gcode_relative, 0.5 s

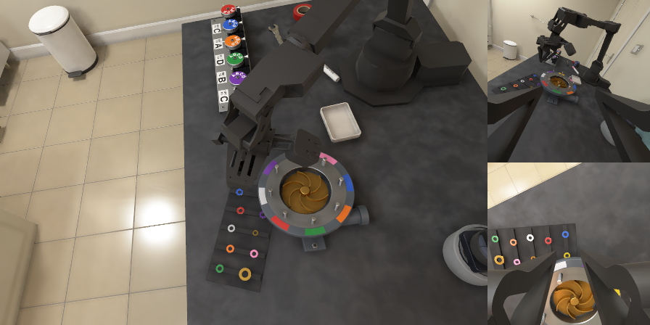R 411 -159 916, 15 -5 -99, -25 -97 1, 30. L 274 158 1019, 4 -98 -21, -93 -12 34, 66. Camera 357 120 1438, 10 -49 -87, -99 2 -12

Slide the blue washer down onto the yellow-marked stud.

T1 G91 G1 X9.2 Y9.8 Z-33.4 A-1.1 B-0.7 C4.1 S26.9
